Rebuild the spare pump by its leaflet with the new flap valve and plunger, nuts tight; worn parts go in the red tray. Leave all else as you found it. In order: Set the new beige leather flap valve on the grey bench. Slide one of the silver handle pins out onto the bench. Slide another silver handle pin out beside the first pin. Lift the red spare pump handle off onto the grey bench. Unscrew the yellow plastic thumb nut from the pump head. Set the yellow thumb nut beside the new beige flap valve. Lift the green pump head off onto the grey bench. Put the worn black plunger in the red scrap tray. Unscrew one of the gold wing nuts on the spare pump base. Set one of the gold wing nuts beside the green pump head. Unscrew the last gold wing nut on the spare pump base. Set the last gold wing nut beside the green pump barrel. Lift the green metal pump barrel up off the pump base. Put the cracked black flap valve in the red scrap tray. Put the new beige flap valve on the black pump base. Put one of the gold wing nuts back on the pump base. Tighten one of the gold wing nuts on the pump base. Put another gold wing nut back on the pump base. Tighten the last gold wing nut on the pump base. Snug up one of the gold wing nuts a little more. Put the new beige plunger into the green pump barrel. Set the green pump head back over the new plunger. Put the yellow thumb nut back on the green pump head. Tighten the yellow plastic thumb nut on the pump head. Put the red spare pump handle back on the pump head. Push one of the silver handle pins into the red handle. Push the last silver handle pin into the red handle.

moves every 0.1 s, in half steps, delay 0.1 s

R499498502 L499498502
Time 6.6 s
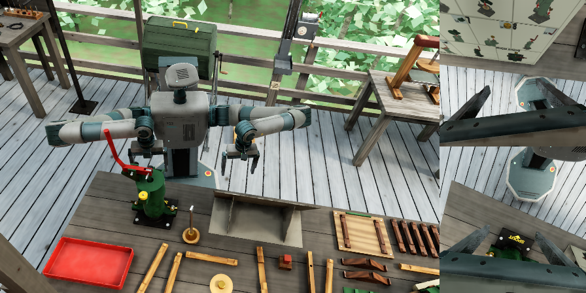C545 R447765462500600500599500512128e363712463 L547766463500600500401500488128e616713509

L499496502
R499492502e501496498 L499492502e500494497
R499484502e501488498 L499484502e500488497
R500476503e501478498 L500476503e500478497
R500468503e501472498 L500468503e500470497
R500462503e500464497 L500460503e500462497
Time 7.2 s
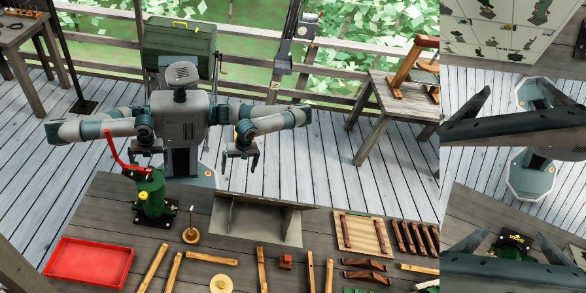C545 R447763462500600500599500512128e363710464 L547763463500600500401500488128e616711509

R499454502e500458497 L499452502e500456497
R499446502e501452498 L499446502e498450496
R499440502e500448500 L499440502e497446497
R499434502e502446501 L499436502e497444497
R497438503e502446501 L499438502e497446497
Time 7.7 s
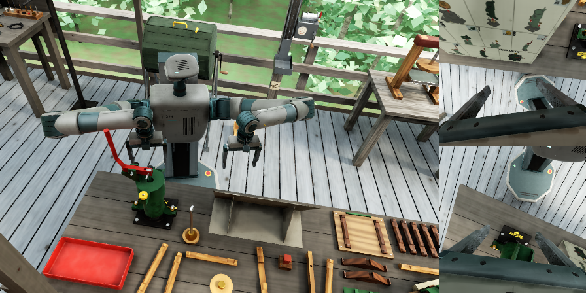C545 R447752462500600500599500512128e363700464 L547752463500600500401500488128e616701509

R499444502e501450498 L497444503e498450496
R499450502e501452498 L500448503e500450497
R499450502e501452496 L500448503e500450497
R500444503e501450498 L500444503e500448497
R500446503e501450498 L497446503e498448496
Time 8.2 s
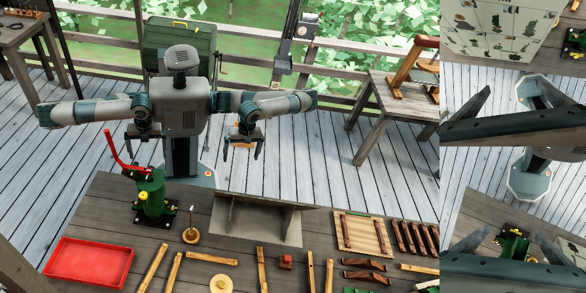C545 R447740462500600500599500512128e363688464 L547740463500600500401500488128e616689509

R500446503e501450498 L497446503e498450496
R499450502e500452497 L499448502e498450496
R499446502e500450497 L499446502e500448497
R499444502e501448498 L499444502e500446497
R499444502e501448498 L500446503e500448497
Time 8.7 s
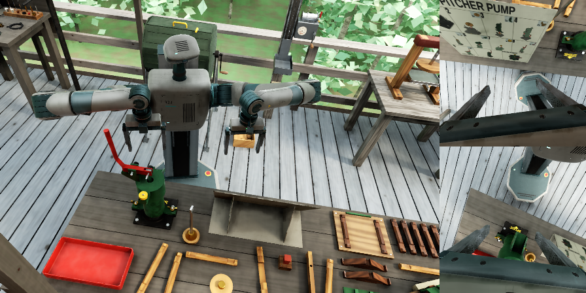C545 R447728462500600500599500512128e363677464 L547728463500600500401500488128e616678509

R499444504e501448498 L500444503e500448497
R500446503e500450497 L500446503e500448497
R499444502e501448498 L499442502e498446496
R499446502e500450497 L499446502e498448496
R499444502e501448498 L499444502e498446496
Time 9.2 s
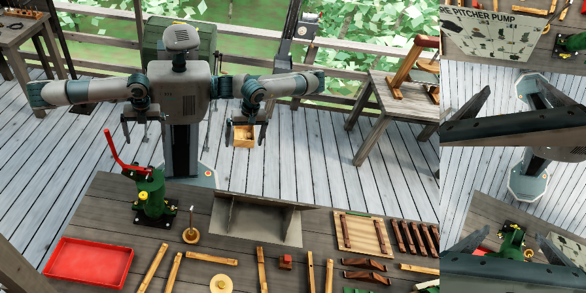C545 R447716462500600500599500512128e363665464 L547716463500600500401500488128e616666509

R499446504e500450497 L497446503e500448497
R500444503e501448498 L497444503e498446499
R499446502e501452498 L497446503e498450496
R499448502e501452498 L500448503e498452496
R497448503e500452497 L500446503e498452496
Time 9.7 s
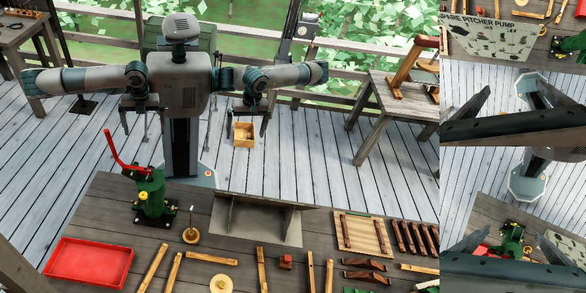C545 R447704462500600500599500512128e363653464 L547705463500600500401500488128e616654509

R499446502e501450498 L500444503e500448497
R500448503e500450497 L499446502e500448497
R500444503e501450498 L499444502e497446497
R499448504e501452498 L499448502e498450496
R497448503e501452498 L499448502e498452496
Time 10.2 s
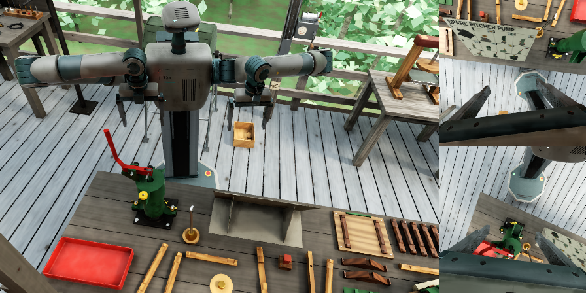C545 R447693462500600500599500512128e363642464 L547693463500600500401500488128e616642509

R499452502e500454497 L497450503e498452496
R499448502e500454497 L499448504e500452497
R499448502e501452498 L499448504e500450497
R497448503e501452498 L500448503e500450497
R499448504e501452498 L499448502e498450496
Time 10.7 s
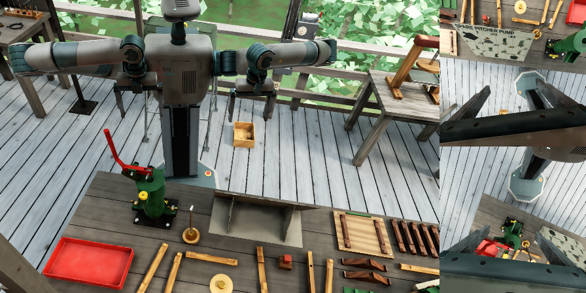C545 R447682462500600500599500512128e363631464 L547682463500600500401500488128e616632509

R500450503e501454498 L499450502e498452496
R500452503e501456498 L497452503e498454496
R499452502e500456497 L497452503e498456496
R497456503e500458497 L499454502e501456496
R497460503e498458496 L500460503e501456496
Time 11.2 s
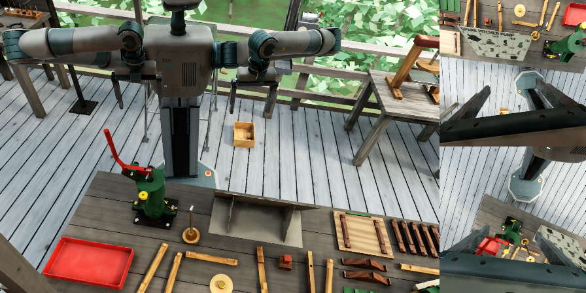C545 R447672462500600500599500512128e363620464 L547672463500600500401500488128e616621509

R497468503e500466494 L500468503e501464496
R499476502e501476496 L499476504e500474497
R500484503e501488498 L497484503e498486496
hold
hold
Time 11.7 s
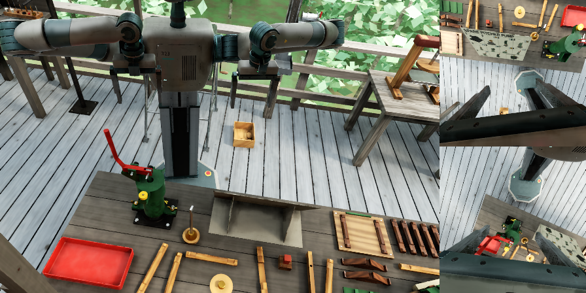C545 R447666462500600500599500512128e363613463 L547666463500600500401500488128e616614509

L499496502
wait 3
L498498499497500500500
L497496492494502500500
L493494481490504502500
L491492468485508503500
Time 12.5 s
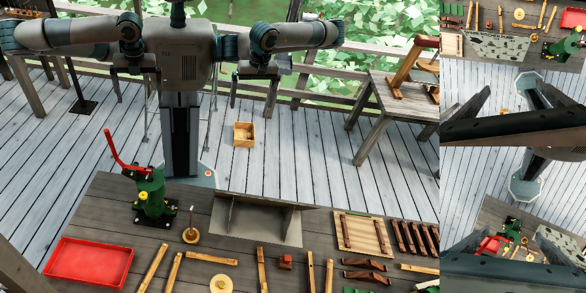C545 R447666462500600500599500512128e363612464 L547666462500600498401500489128e616613509

L487488457479510503500e498496499
L486484446473514503500e497494500
L483476435468516504500e497492500
L481468425462520504500e497496500
L477458414456524502500e497494500
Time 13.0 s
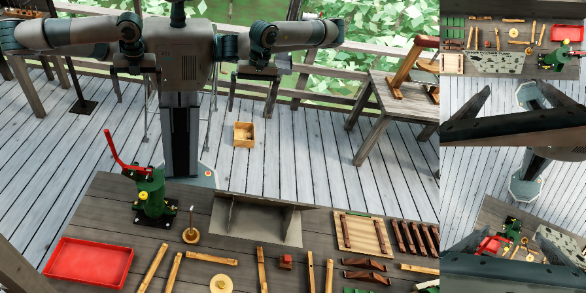C545 R447666462500600500599500512128e363612464 L544663450496598481400496499128e616613509

L475448407450526499500e497496500
L472434401446530498500e497496500
L469420399440534496500e500498500
L466404396434538493500e499496502
L462386398428540488500e499496502
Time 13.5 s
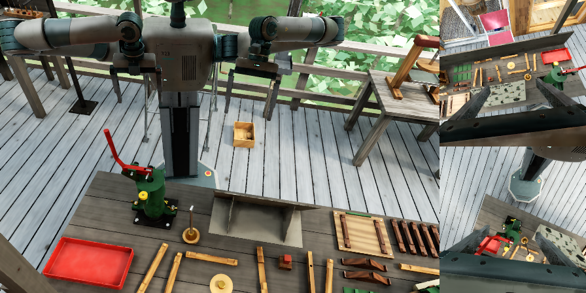C545 R447666462500600500599500512128e363612464 L538650428489584447402501522128e615611510

L458368405425542483500e499496502
L453350417422544477500e497494500
L448334431416544472500e499496502
L441324449413544466500e497494503
L436316471408544460500e497494503
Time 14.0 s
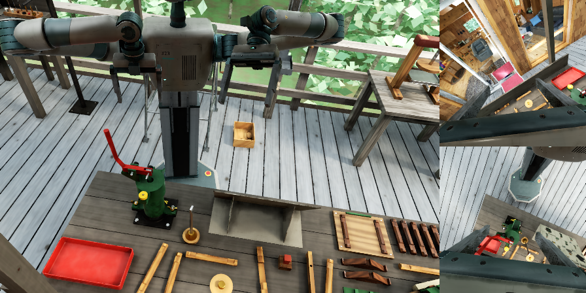C545 R447666462500600500599500512128e363612464 L529620409477547415416535542128e615609510

L429312494406544453500e497494500
L423312518403544447500e499496502
L417320544401540443500e497496500
L413332567399538439500e497496500
L407350589396534436500e497496500
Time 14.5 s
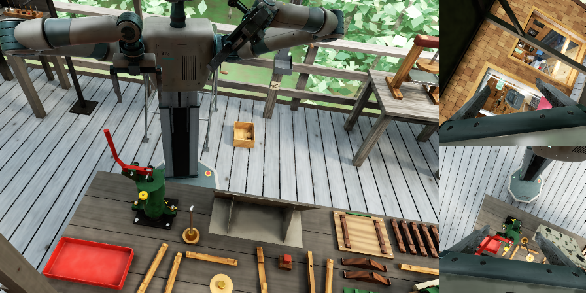C545 R447666462500600500599500512128e363612464 L513581409455496411453586520128e614607512

L407370607395532432500
L405396622393528428500
L409424630391524427500
L412454632393520425500
L417482629394518427500
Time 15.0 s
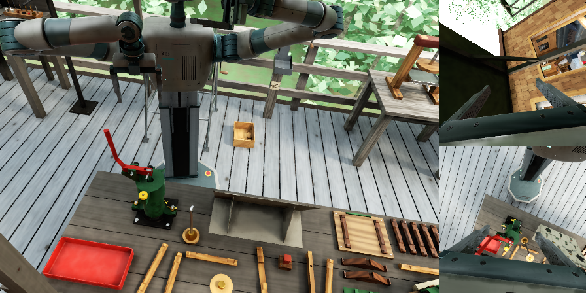C545 R447666462500600500599500512128e363612464 L493557433427468440501588452128e613604513

L424508624395516425500
L434532612398514425500
L445552597400512426500
L456566581404510427500e497498495
L470578562406508429500
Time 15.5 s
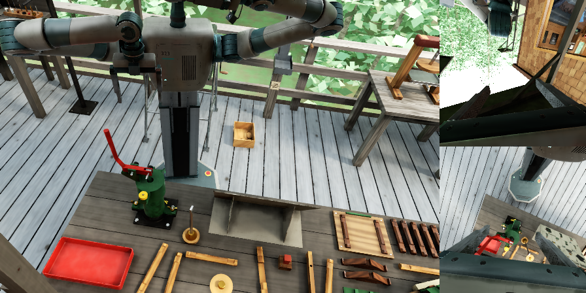C545 R447666462500600500599500512128e363612464 L478561457407481470527520406128e612602515

R499500502 L483586541411506431500
L495588524416504432500
L505584510423502433500
L515578497427502434500e493492499
L523572486432500438500e494496495
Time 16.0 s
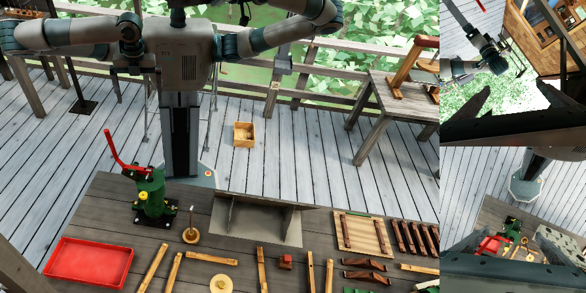C545 R447666462500600500599500512128e363612463 L476580463404514475514447417128e612601515

L531564477438500441500e495498493
L536556471444498446500e494496498
L539546467450498448500e496494499
L540538466456496454500e494494500
L540530469460496457500e494494500
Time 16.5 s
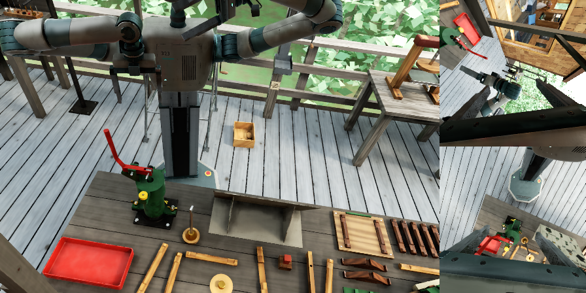C545 R447666462500600500599500512128e363612463 L484593457416539462484416449128e611600515

L539524470465496461500e497496500
L536516473471496467500e496496499
L532510475477496472500e496494499
L527506481480496477500e496496499
L520504486486496483500e498498499
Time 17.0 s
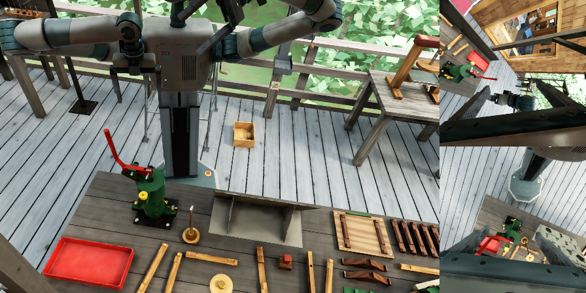C545 R447666462500600500599500512128e363612464 L492598450429549449462413469128e611599516

L515502492489496488500
hold
L503500500
hold
hold
hold
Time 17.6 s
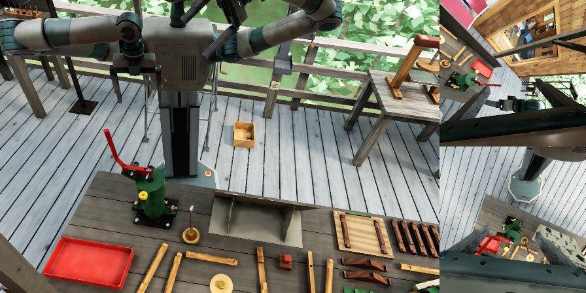C545 R447666462500600500599500512128e363612463 L495599448433551445457414473128e611598516

hold
L498498506
L498496506
L498496506
hold
L499498504
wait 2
B501501500
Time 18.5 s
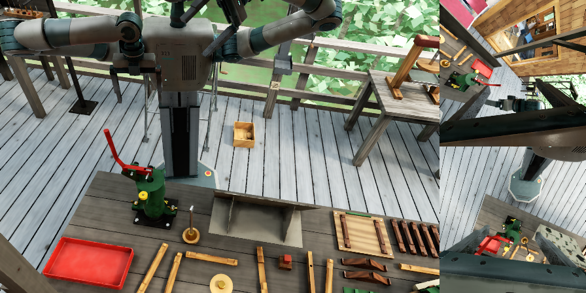C545 R447666462500600500599500512128e363612464 L494598449433551445457414473128e610598516

B503507500
B506515500
B510523500
B514531500
B517539500
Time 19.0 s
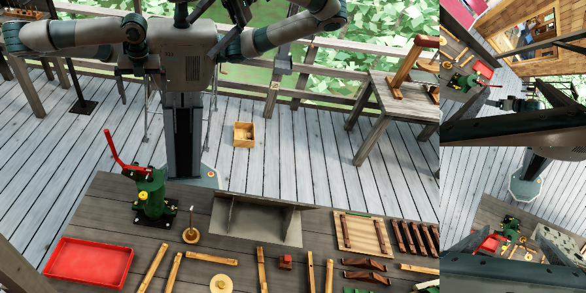C545 R453666460500600500599500512128e369612462 L500598447434551445456414473128e616598515

B519546500
B522552500
B524557500
B526561500
B527564501
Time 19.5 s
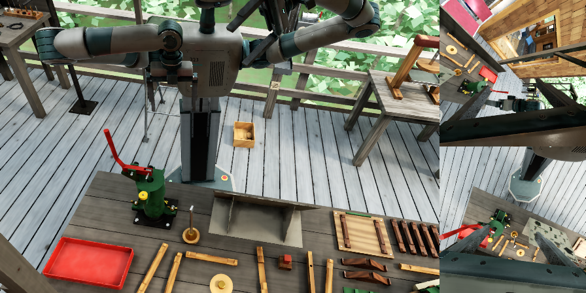C545 R481666452500600500599500512128e394612454 L528598438434551445457414473128e642598507

B529566501
B529567500
B529567500
B528566500
B527563500
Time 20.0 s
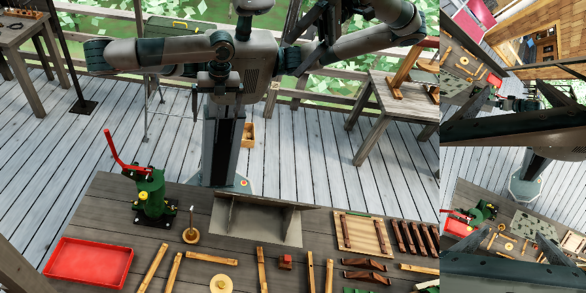C545 R518666441500600500599500512128e430612443 L565598427434551445457414473128e677598497

B525560500
B524555501
B522550501
B519543500
B515537500
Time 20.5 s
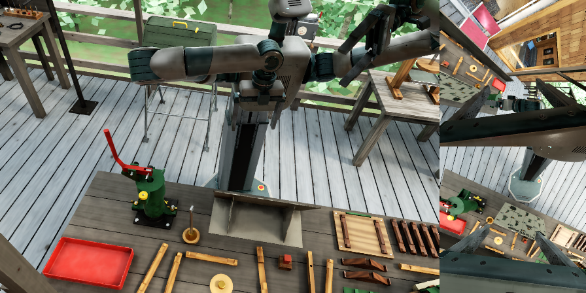C545 R549666432500600500599500512128e462612434 L597598419433550445457414473128e709598488

B512529500
B509521500
B506512500
hold
hold
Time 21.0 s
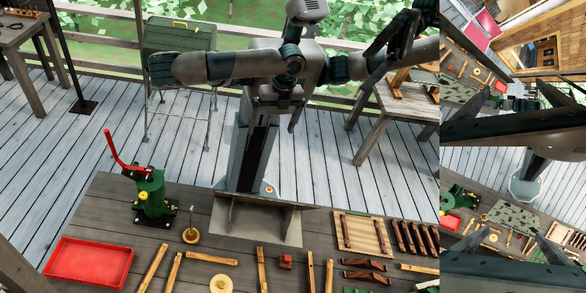C545 R561666428500600500599500512128e476612430 L609598415433550445457414473128e723598483

hold
hold
hold
hold
hold
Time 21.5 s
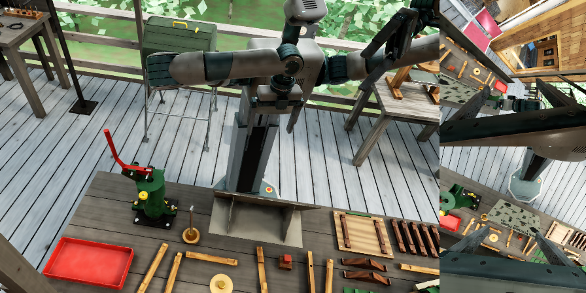C545 R560666428500600500599500512128e476612430 L608598415434551445457414473128e724598483

hold
hold
R494508498500508500460 L497510503499500492460
R492520488498518499460 L502522504499502483460
R488538477497532500460 L505540504499502470460
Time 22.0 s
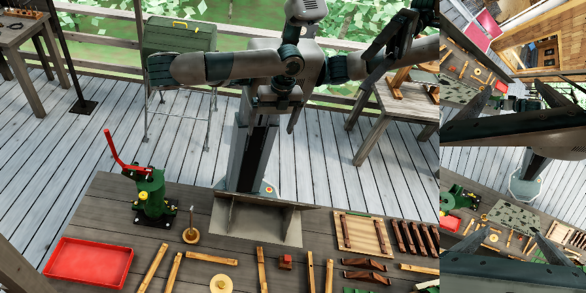C545 R560667428500600500600500509110e476612430 L608599415435552445455415473104e724598483

R485550466496542499460 L506554502500504463460
R478566455494556500500 L506570502501506450465
R473580442494566500500e479534497 L510586504503508439500e450462475
R470592434493578499500e476540497 L512598505506512429500e433454468
R467600429493584496500e474546496 L515606507510516424500e422454462
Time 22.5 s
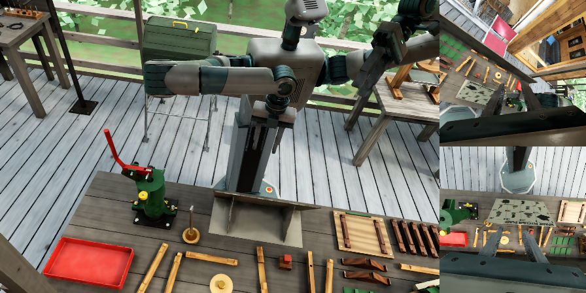C545 R556680418499600498596500471055e473618429 L610614415454572448428435475044e717593480

R465604425491588495500e476552495 L515604507513518427500e419460453
R465606422491588495500e478554492 L515594507514518432500e419466453
R465608422491588495500e482558490 L515578507513516442500
R466608423491586495500e485558490 L515564507514514451500
R466606423490586494500e488560490 L512548508513510464500
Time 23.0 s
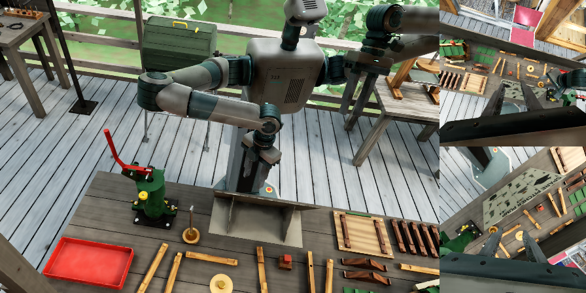C545 R548704401499600493558495419055e468629428 L613635416490591459403481483044e701585471

R468604421490586494500e496558486 L510536506509508474500
R468606421489588491500e495562488 L506524505507506482500
R468606421489588491500e498560487 L505518504505504488500
R468606421488590490500 L505510504
R468606421488590490500 L503502503500500497500
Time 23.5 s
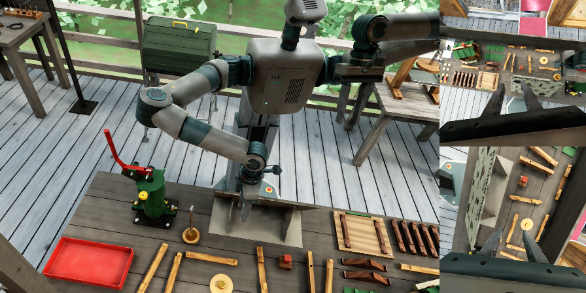C545 R541728383498599488495488401055e466641425 L614642416504594466401499487044e693583466

R469608423488590487500 L502498504
R469608426488590487500 L502498504
R471606427489592485500e516570485
R474604430488592484500e522566484
R475604434488592484500
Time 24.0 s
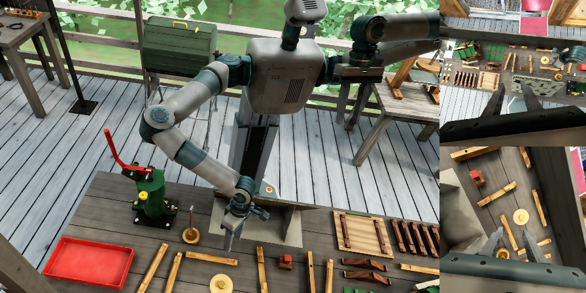C545 R534752367497598483432486428055e468656422 L614642417504594466401500487044e692583466

R477600438486592483500
R478594443487588481500
R482584450487582481500
R487572460490570484500
R491558468491558486500
